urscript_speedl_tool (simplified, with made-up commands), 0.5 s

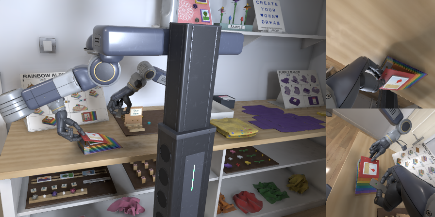R -173 408 1145, 0 100 0, -100 0 -2, 8, tips 17 30 107, 18 63 108, 6 44 65, -10 41 59, -21 40 53. L -326 489 1083, 90 43 -3, 42 -88 24, 0, tips 14 -41 124, 23 -51 125, 5 -53 126, -10 -43 55, -22 -42 51. Base. Camera 556, 2 30 95, 100 -6 0

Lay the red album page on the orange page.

right: speedl(in_tool([0.000, 0.000, 0.000, 0.00, 0.00, 0.00]), a=5)
right: rq_move(255)
right: set_thumb([0.000, 0.000, 0.000])
right: set_index([0.000, 0.000, 0.000])
right: set_middle([0.000, 0.000, 0.000])
right: set_ring([0.000, 0.000, 0.000])
right: set_little([0.000, 0.000, 0.000])
left: speedl(in_tool([0.002, -0.003, 0.002, 0.04, -0.01, -0.01]), a=5)
left: rq_move(255)
left: set_thumb([-0.002, 0.001, -0.001])
left: set_index([0.000, 0.000, 0.000])
left: set_middle([0.000, 0.000, 0.000])
left: set_ring([0.000, 0.000, 0.000])
left: set_little([0.000, 0.000, 0.000])
set_base([0.000, 0.000, 0.000])
